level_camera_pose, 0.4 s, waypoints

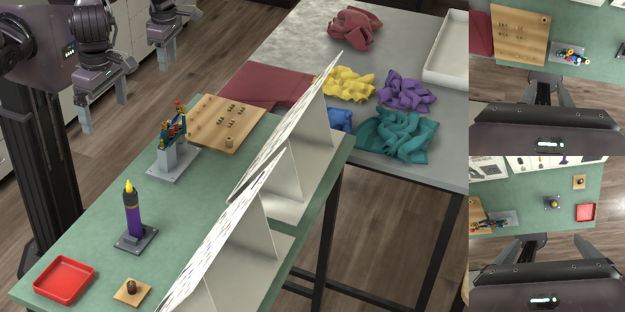R -269 720 1018, 0 100 0, -44 0 -90, 110. L -170 785 1342, 1 100 0, -35 0 -94, 40. Base. Camera 1047, 0 63 77, 100 0 0
R433680505500600500456500410110 L457696585501600500465500406040 B500500500

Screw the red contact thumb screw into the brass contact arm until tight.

done
